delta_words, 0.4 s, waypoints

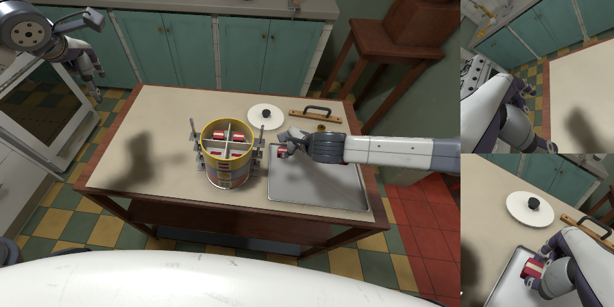R 182 557 390, -23 97 7, 12 -4 99, 14, tips 15 26 125, 15 67 126, 6 43 73, -10 41 65, -21 39 58. L -329 318 424, 0 100 0, 28 0 -96, 59, tips 15 4 124, 15 -97 126, 6 -44 74, -10 -40 66, -22 -39 60. Base. Head 7 56. Camera 603, 0 83 56, 100 0 0

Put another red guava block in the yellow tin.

R up 15 close 14t501510498i501491498m500500496r500500496l501500496 L right 0 open 1t500500500m500500500r500500500l501500499 E501500
